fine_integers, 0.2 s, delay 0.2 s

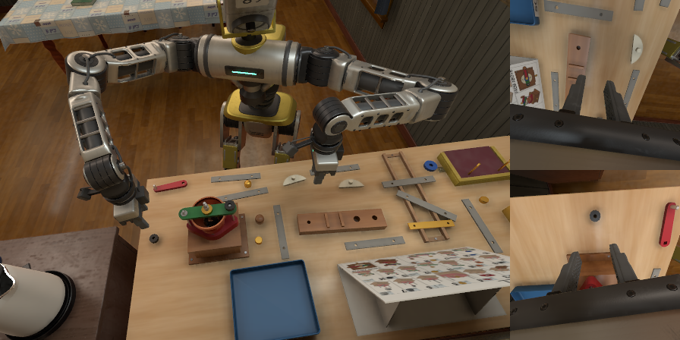R 540 -186 170, 0 1 -100, -87 -49 0, 43. L 350 250 222, 0 0 -100, -97 -23 0, 29. Base. Camera 776 206 827, -55 -16 -82, -22 97 -4
53951,-18577,16971,-27111,15814,79,4309,34950,25037,22177,-24657,19460,10,2880,0,0,0

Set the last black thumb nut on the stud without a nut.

54739,-21015,8947,-27831,14538,49,4308,34965,25027,22184,-24656,19459,18,2880,-8,9,-1
